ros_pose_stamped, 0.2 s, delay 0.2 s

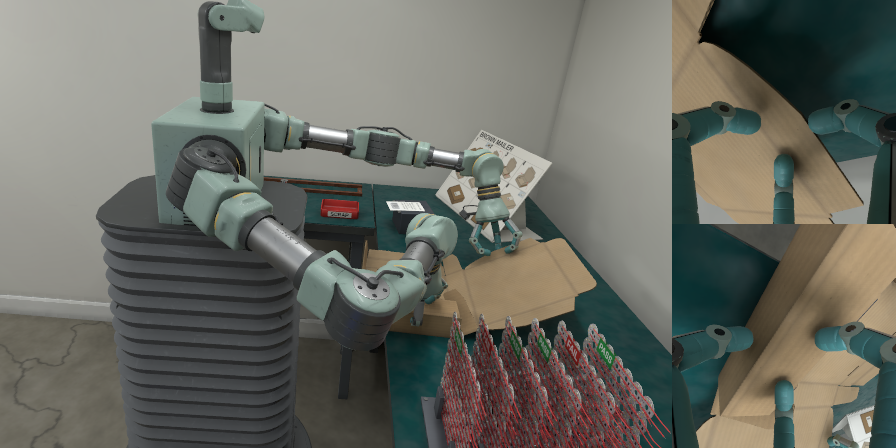R 474 -98 61, 3 39 -92, 6 92 39, 57, tips 0 -37 139, 31 18 138, -32 18 138. L 733 153 82, 23 -38 -90, 36 89 -28, 43, tips 0 30 133, 25 -14 133, -25 -15 133. Base. Camera 267 -1028 661, 2 91 -41, 100 1 7
right_pose: {position: {x: 0.4736, y: -0.0978, z: 0.0606}, orientation: {x: 0.032, y: 0.979, z: 0.199, w: 0.009}}
right_gripper: {position: 0.0571}
right_thumb: {thumb_x: 0.0000, thumb_y: -0.0368, thumb_z: 0.1389}
right_index: {index_x: 0.0312, index_y: 0.0185, index_z: 0.1381}
right_middle: {middle_x: -0.0317, middle_y: 0.0184, middle_z: 0.1383}
left_pose: {position: {x: 0.7330, y: 0.1530, z: 0.0821}, orientation: {x: 0.163, y: 0.961, z: -0.171, w: 0.147}}
left_gripper: {position: 0.0430}
left_thumb: {thumb_x: 0.0000, thumb_y: 0.0303, thumb_z: 0.1326}
left_index: {index_x: 0.0253, index_y: -0.0145, index_z: 0.1328}
left_middle: {middle_x: -0.0252, middle_y: -0.0147, middle_z: 0.1328}
base: {forward: 0.0000, left: 0.0000, turn_left: 0.000}

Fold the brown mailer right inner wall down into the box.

right_pose: {position: {x: 0.4733, y: -0.0989, z: 0.0574}, orientation: {x: 0.032, y: 0.980, z: 0.198, w: 0.009}}
right_gripper: {position: 0.0593}
right_index: {index_x: 0.0337, index_y: 0.0165, index_z: 0.1391}
right_middle: {middle_x: -0.0330, middle_y: 0.0192, middle_z: 0.1393}
left_pose: {position: {x: 0.7290, y: 0.1264, z: 0.0802}, orientation: {x: 0.250, y: 0.925, z: -0.225, w: 0.176}}
left_gripper: {position: 0.0438}
left_thumb: {thumb_x: 0.0000, thumb_y: 0.0302, thumb_z: 0.1325}
left_index: {index_x: 0.0257, index_y: -0.0146, index_z: 0.1330}
left_middle: {middle_x: -0.0255, middle_y: -0.0150, middle_z: 0.1330}
base: {forward: -0.0001, left: 0.0000, turn_left: 0.000}
